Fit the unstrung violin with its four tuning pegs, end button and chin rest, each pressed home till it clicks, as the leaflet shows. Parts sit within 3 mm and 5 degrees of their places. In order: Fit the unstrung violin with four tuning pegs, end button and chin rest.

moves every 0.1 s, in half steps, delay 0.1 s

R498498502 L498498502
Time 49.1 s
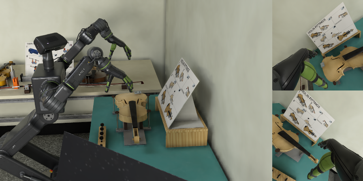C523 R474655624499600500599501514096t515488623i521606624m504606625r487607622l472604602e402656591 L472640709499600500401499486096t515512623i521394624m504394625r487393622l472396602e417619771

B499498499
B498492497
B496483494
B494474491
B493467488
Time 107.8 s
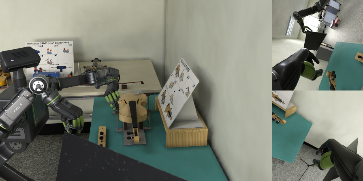C523 R438655520499600500600501494008t515531624i515563625m506544574r490540566l479539560e360656503 L471680620539579452535536587010t515471624i515435625m506456574r490460566l479461560e428675724

hold
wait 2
R498498502
R502498510500498500500
R511502524498494500500
R519506543496488503500
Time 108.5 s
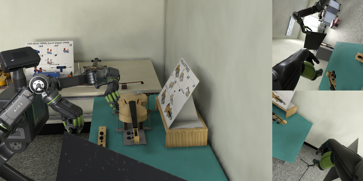C523 R438655522499600500600501495008t515531624i515563625m506544574r490540566l479539560e360656503 L471680619539579452535536587010t515471624i515435625m506456574r490460566l479461560e428675724

R524512560496484503500e533494510
R530518578497478505500e539494512
R533528593497474507500e550492516
R532538610497468507500e557494519
R529550625500464508500e564502522
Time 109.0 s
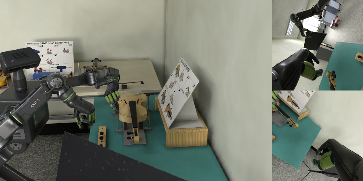C523 R448662544494600496598507518008t515531624i515563625m506544574r490540566l479539560e373653507 L471680620539579452535536587010t515471624i515435625m506456574r490460566l479461560e428675724

R520558639504462511500e573512526
R507568647509460514500e578520531
R494574652513456516500e576530534
R478574653520456516500e572542534
R459570651522458518500e571552539
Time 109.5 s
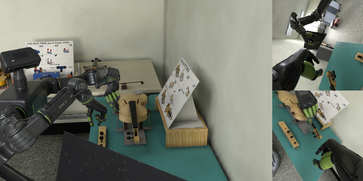C523 R449679580483599499584515552008t515531624i515563625m506544574r490540566l479539560e390656513 L471680620539579452534536587010t515471624i515435625m506456574r490460566l479461560e428675724

R445562644525460522500e568562541
R435554634529462523500e560568543
R429542621529466523500e549572539
R425530603529470521500e541570541 Le500502502
R428518586529474521500e530568537
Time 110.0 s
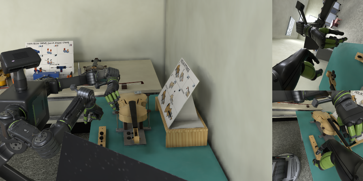C523 R433694617462591513558513581008t515531624i515563625m506544574r490540566l479539560e407673525 L471680620539579452535536587010t515471624i515435625m506456574r490460566l479461560e428675724

R433510571526478519500e524562536
R444504554524482516500e517552531
R455498540519486513500e511540524
R467496527514492509500e506530517
R481498516507496507500e502522508
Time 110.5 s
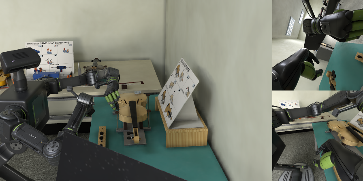C523 R417695633446581523541501591008t515531624i515563625m506544574r490540566l479539560e413688533 L471680620539579452535536587010t515471624i515435625m506456574r490460566l479461560e428675724

R491498506
hold
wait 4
R500500498
hold
hold
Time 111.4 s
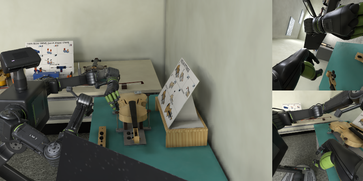C523 R416695634444579524540500592008t515531624i515563625m506544574r490540566l479539560e413690534 L471680620539579452535536587010t515471624i515435625m506456574r490460566l479461560e428675724

hold
B501498503
B506493512
B514485527
B522477541
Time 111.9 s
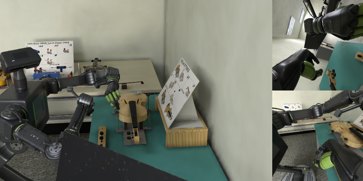C523 R418695635443579522537500593008t515531624i515563625m506544574r490540566l479539560e420690534 L473680622541578453531536588010t515471624i515435625m506456574r490460566l479461560e427675724

B529471553
B534466562
B537463569
R498498500 B538462572
B538463571
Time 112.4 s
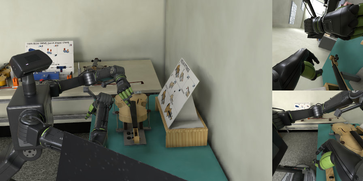C523 R433695633439579510516500599008t515531624i515563625m506544574r490540566l479539560e450690535 L490680632550579463512536593010t515471624i515435625m506456574r490460566l479461560e423675723

B535465566
B531468559
B526473549
B519480536
B511488522
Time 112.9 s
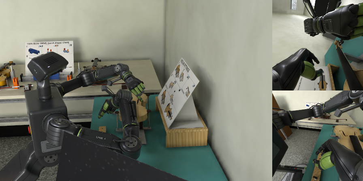C523 R448695635439579496494500600008t515531624i515563625m506544574r490540566l479539560e489690544 L504680647556579475491536593010t515471624i515435625m506456574r490460566l479461560e418675721

hold
hold
hold
hold
hold
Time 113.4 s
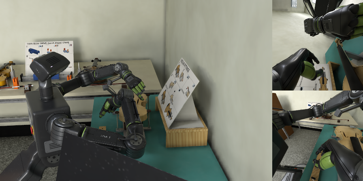C523 R449695636439579495491500600008t515531624i515563625m506544574r490540566l479539560e495690547 L504680650557579477489536593010t515471624i515435625m506456574r490460566l479461560e417675720

hold
hold
hold
R500514498
R502532498
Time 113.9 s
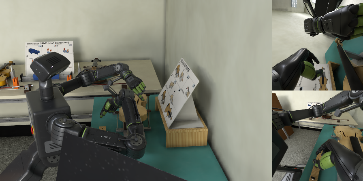C523 R449696636439579495491500600008t515531624i515563625m506544574r490540566l479539560e495690547 L504680649557579477489536593010t515471624i515435625m506456574r490460566l479461560e417675720

R502548498500502500500
R502558498
R502558498
R502552498
R500540498
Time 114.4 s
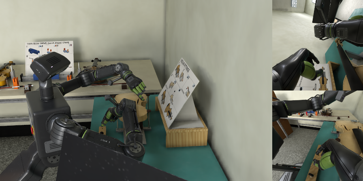C523 R450710635439579495492500600008t515531624i515563625m506544574r490540566l479539560e493698543 L504680649557579477489536593010t515471624i515435625m506456574r490460566l479461560e417675720

R498528500
R498514500
hold
R498498498
hold
hold
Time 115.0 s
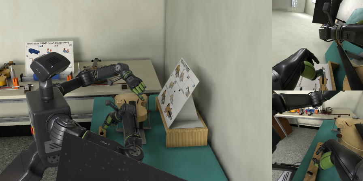C523 R450715635439579495492500600008t515531624i515563625m506544574r490540566l479539560e491701542 L504680649557579477489536593010t515471624i515435625m506456574r490460566l479461560e417675720

hold
R494508499
R490518500
R490524500
R492528500
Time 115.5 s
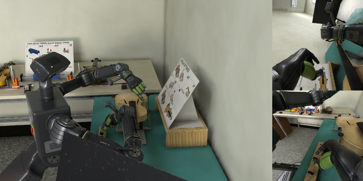C523 R449719635439579495492500600008t515531624i515563625m506544574r490540566l479539560e490703542 L504680649557579477489536593010t515471624i515435625m506456574r490460566l479461560e417675720

R496524499500500498500
R498516498
R498508498
hold
hold
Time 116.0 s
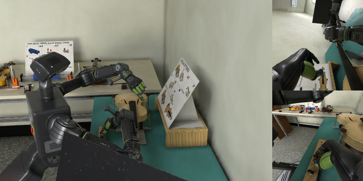C523 R448723635439579495492501600008t515531624i515563625m506544574r490540566l479539560e490705541 L504680649557579477489536593010t515471624i515435625m506456574r490460566l479461560e417675720

hold
Rt500505500i501495500
hold
Rt500505500i501495500
Rt500504500i500495500
Rt500504500i500495500
Rt500504500i500495500
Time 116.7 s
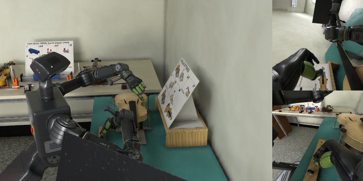C523 R448723635439579495492501600000t515536624i516558626m506544574r490540566l479539560e490705541 L504680649557579477489536593010t515471624i515435625m506456574r490460566l479461560e417675720

Rt500502499i500497499
Rt501507497i502492497m500500498r500500498l500500498
Rt501512496i502488495m500500497r500500497l501500497
Rt501513495i502488495m500500497
Ri502488495m500500497r500500497l501501497
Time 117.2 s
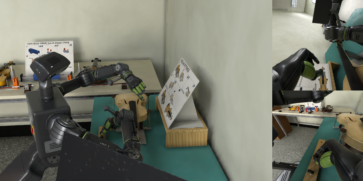C523 R448723635439579495492501600000t515537624i517555626m506544573r490540564l479539558e490705541 L504680649557579477489536593010t515471624i515435625m506456574r490460566l479461560e417675720

Rm500500497r500500497
Rm500500497l501500498
Rt502512496m500500497r500500497l500500498
hold
R500494500m500500497r500501497l500500498
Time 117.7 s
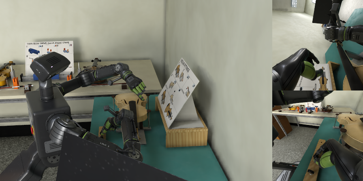C523 R448723635439579495492501600000t515538624i517555625m506544568r490540560l479539555e490705541 L504680649557579477489536593010t515471624i515435625m506456574r490460566l479461560e417675720

R500484500
R498474500m500500497r500501498l500501498
R498466498
R498458498e509474506
R498450500498500502500m500501498r499501499l500501499
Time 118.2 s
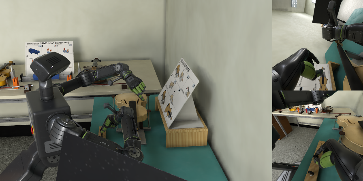C523 R448717635439579495492501600000t515538624i517555625m507544564r490541557l478541552e491701542 L504680649557579477489536593010t515471624i515435625m506456574r490460566l479461560e417675720

R500440500497502505500
R502428498493506506500
R516426489486514511500
R540436476477522519500
R558452466470528524500
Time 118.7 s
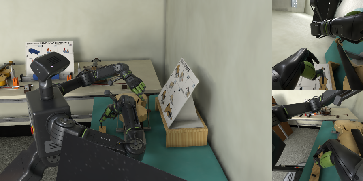C523 R450702634435576494498506600000t515538624i517555625m507545562r490542556l478541551e494693544 L504680650557579477489536593010t515471624i515435625m506456574r490460566l479461560e417675720

R565468460467530527500
R565478460467530527500
R567480460465530528500
R567480458465532528500
R565480458466532525500e497472474
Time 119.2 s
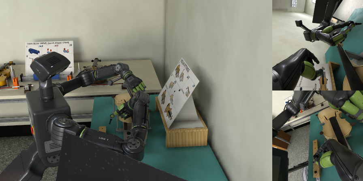C523 R469691623415552496521542588000t515538624i517555625m507545562r490542556l478541551e493686533 L504680649557579477489536593010t515471624i515435625m506456574r490460566l479461560e417675720

R566484462466530525500e496476478
R565488467465530528500e498480488
R566492472465530528500
R565500479465530528500
R564502485466530525500
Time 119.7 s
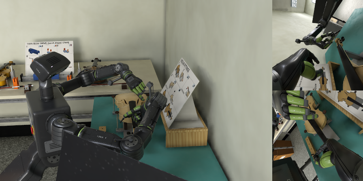C523 R485688615405531508528571565000t515538624i517555625m507545562r490542556l478541551e492681529 L504681649557579477489536593010t515471624i515435625m506456574r490460566l479461560e417675720

R563508489466532525500
R562510494466532525500
R563514497465530528500
R561518500465530528500t503512496r500501499
R559522500466532525500
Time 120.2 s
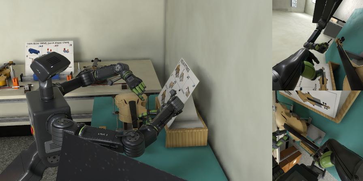C523 R504690612405512529521593530000t515538624i517555625m507545562r490542556l478541551e494679535 L504680649557579477489536593010t515471624i515435625m506456574r490460566l479461560e417675720

R549534498468530523500
R532548498472526522500
R512556500481518516500
R496552499487510509500
R487542498495504503500e498514490
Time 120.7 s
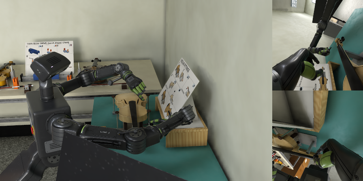C523 R516701613414502550503600501000t516538624i517555625m507545562r490543556l478541551e495681541 L504680649557579477489536593010t515471624i515435625m506456574r490460566l479461560e417675720

R487532498498504500500
R490520500498502500500
hold
hold
hold
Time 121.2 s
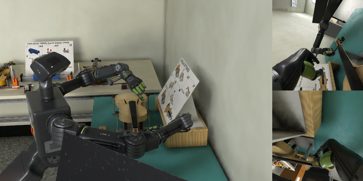C523 R514709613415502553501600497000t516538624i517555625m507545562r490543556l478541551e494684539 L504680649557579477489536593010t515471624i515435625m506456574r490460566l479461560e417675720

hold
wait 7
R494498501496502501500
R490500502495504503500
R486502501491504506500
R486502501489506508500
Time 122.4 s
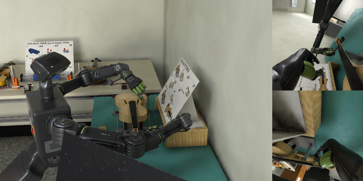C523 R513709613416502554500600495000t516538624i517555625m507545562r490543556l478541551e494684538 L504680649557579477489536593010t515471624i515435625m506456574r490460566l479461560e417675720

R486500501491504506500
R488500500493502504500
R488500500
R490498500
R490498500
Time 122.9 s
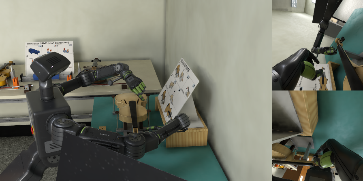C523 R510710613417502556495599488000t516538624i517555625m507545562r490543556l478541551e494684537 L504680649557579477489536593010t515471624i515435625m506456574r490460566l479461560e417675720

R490496500
R492498500
R492498500500500500500
hold
hold
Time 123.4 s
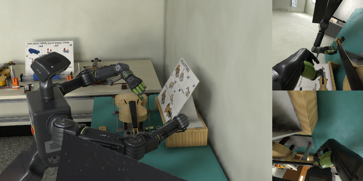C523 R509710613417502556495599488000t517538624i517554625m507545562r490543556l478541551e494684536 L505680649557579477489536593010t515471624i515435625m506456574r490460566l479461560e417675720

R492496502
hold
hold
R496496503
R500496502
R507496503
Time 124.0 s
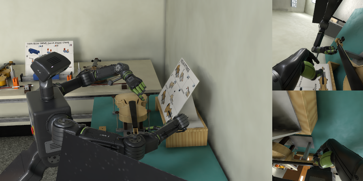C523 R509709613417502556495599488000t516538624i517554625m507545562r490543556l478541551e494684536 L505680649557579477489536593010t515471624i515435625m506456574r490460566l479461560e417675720

R513498503
R513498503500500502500
R511498502
hold
hold
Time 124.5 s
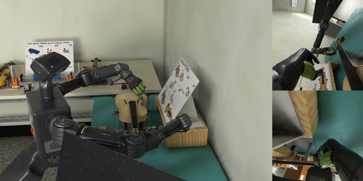C523 R512709614417501556494599488000t516538624i517555625m507545562r490543556l478541551e494684540 L505680649557579477489536593010t515471624i515435625m506456574r490460566l479461560e417675720

hold
hold
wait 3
R496498499501498496500
R494496499502496491500
R489496498504494489500
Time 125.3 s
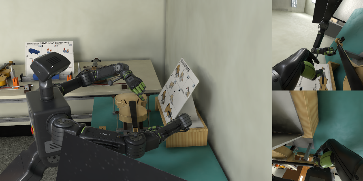C523 R512709613417503555497599489000t516538624i517555625m507545562r490543556l478541551e494684539 L504680649557579477489536593010t515471624i515435625m506456574r490460566l479461560e417675720

R487496498504494489500
R489498498
R490498500
R490498500
R490498500
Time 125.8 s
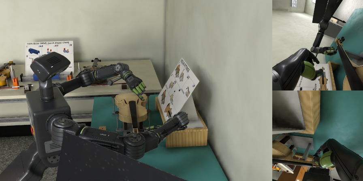C523 R509709613415507553502600491000t516538624i517555625m507545562r490543556l478541551e494683536 L504680649557579477489536593010t515471624i515435625m506456574r490460566l479461560e417675720

R492498500
R494498499
R496498499
hold
hold
R496498501
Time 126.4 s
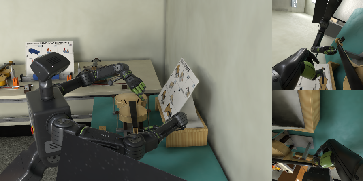C523 R508709613415506553502600491000t516538624i517555625m507545562r490543556l478541551e494684535 L504680649557579477489536593010t515471624i515435625m506456574r490460566l479461560e417675720

R494498501
R492496500
R490496500
R488498500
R488498500
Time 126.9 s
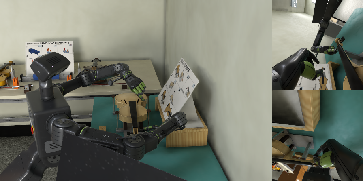C523 R507709613416507553502600491000t517538624i517554625m507545562r490543556l478541551e493684534 L505680649557579477489536593010t515471624i515435625m506456574r490460566l479461560e417675720

R486498501
R484496501t500512496
R482496502
R486498501
hold
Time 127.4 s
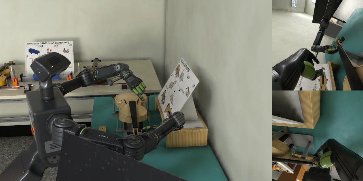C523 R505709613416507553502600491000t517538624i517554625m507545562r490543556l478541551e493684533 L505680649557579477489536593010t515471624i515435625m506456574r490460566l479461560e417675720

hold
hold
R495496503t500509498i501491497
R498496502t500503499i500497499
R498496502500498500500t500499500i500501500
R498498502t500497500i500503500
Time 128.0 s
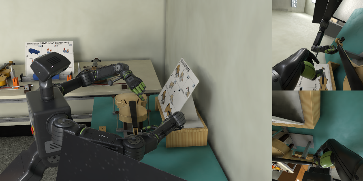C523 R506709613415506553502600491000t516537624i516555625m507545562r490543556l478541551e493684533 L504680649557579477489536593010t515471624i515435625m506456574r490460566l479461560e417675720

R504498501t501495500i500505500
R511498502t500493500i499507500m500499505r500499504l500499504
R519498502t499496500m500499504l500499503
R523498502m500499508r500498507l501498506
R523494502m500500504r500499503l501500503
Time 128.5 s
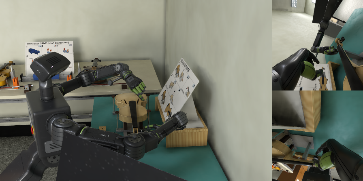C523 R510709613415506553502600491008t516530624i516563625m507544567r490541560l478540554e494684537 L504680649557579477489536593010t515471624i515435625m506456574r490460566l479461560e417675720

R517490505m500501504l500500503
R511484504m500500502r500500502l500500502
R505482503m500500502
R501482504m500500502r500500502
R498486502r500500502l501500501
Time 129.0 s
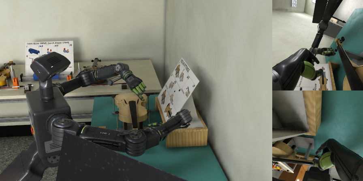C523 R513706614415507553502600491008t515531624i516564625m507544572r490541564l478540558e495682541 L504680649557579477489536593010t515471624i515435625m506456574r490460566l479461560e417675720

R498490502m499500502r500500502e501490504
hold
Rl500499501
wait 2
R494500499
R491500498
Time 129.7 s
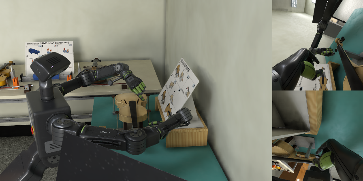C523 R513705615415506553502600491008t515531624i516564625m506544574r490540566l478539560e495681541 L504680649557579477489536593010t515471624i515435625m506456574r490460566l479461560e417675720

R491498496
R489498498
R486500501
R486498501
R488498500
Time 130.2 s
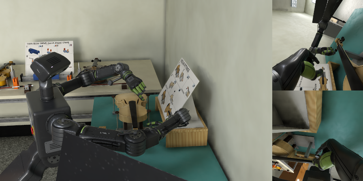C523 R511706614415507553502600491008t515531624i516563625m506544574r490540566l478539560e494681538 L504680649557579477489536593010t515471624i515435625m506456574r490460566l479461560e417675720

R484498501i499500500
R480496500
R478494500
R474496503i498502501
R470496504502498502500i498503501
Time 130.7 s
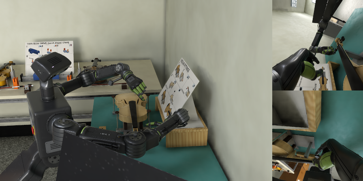C523 R510706614416507554503600491007t515531624i516561625m506544574r490540566l478539560e494681536 L505681649557579477489536593010t515471624i515435625m506456574r490460566l479461560e417675721

R472494504i497504501
R476494503
Ri497505501
R476494503498496502500
Ri497506501
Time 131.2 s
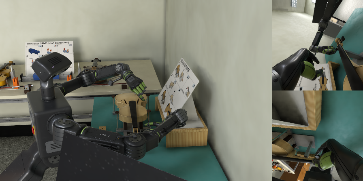C523 R509706614416507554503600492007t515531624i516561625m506544574r490540566l478539560e493682534 L505681649557579477489536593010t515471624i515435625m506456574r490460566l479461560e417675721

hold
R478496504500496502500i497507502m500499500
R489496504
R503494505
R522482508500496502500i497507501
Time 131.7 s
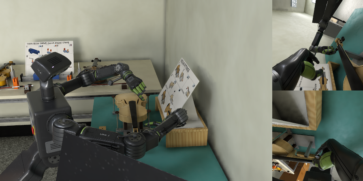C523 R509705614416507553503600492008t515531624i515564626m506543574r490540566l478539560e494682536 L504680649557579477489536593010t515471624i515435625m506456574r490460566l479461560e416675721

R538464507502496500500
R532440506507492494500i500498499
R509424506514486489500i501496499
R476432505523478483500
R452454504530472478500
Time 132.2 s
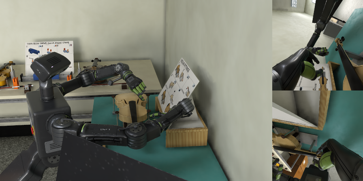C523 R513691616411509544511599503008t515531624i515564626m506543574r490540566l478539560e496675544 L505680649557579476489536593010t515471624i515435625m506456574r490460566l479461560e417675720

R439474502534468475500i500499500e495502466
R435484503536466474500e494506462
R435488503536466474500
R433490503534468475500
R434494505534468475500
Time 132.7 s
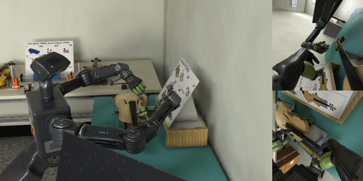C523 R496687616404522520528587540008t515531624i516564626m506543574r490540566l478539560e494677535 L504680649557579477489536593010t515471624i515435625m506456574r490460566l479461560e417675720

R434496507536468474500
R432502508536466474500
R432506508534466475500
R435510511534468475500
R435512511534468475500
